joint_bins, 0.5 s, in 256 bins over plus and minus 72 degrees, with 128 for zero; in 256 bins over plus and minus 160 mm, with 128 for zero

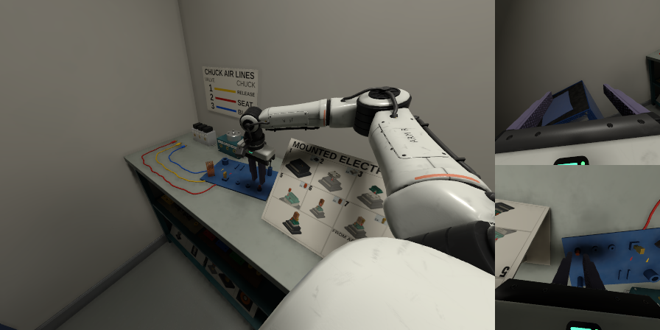R joints 114 59 -124 89 -88 81 -71, 493 -439 958, 2 -18 -98, 99 14 0, 27. L joints 9 73 59 129 -111 94 7, 399 491 1340, 94 21 -27, 11 -93 -34, 128. Torso joints 388. Base. Head -42 34. Camera 136 -59 1375, 62 -55 -56, -67 -74 0

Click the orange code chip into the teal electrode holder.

124 128 129 127 126 126 128 54 128 128 128 128 128 128 128 255 128 128 128 128 128 128
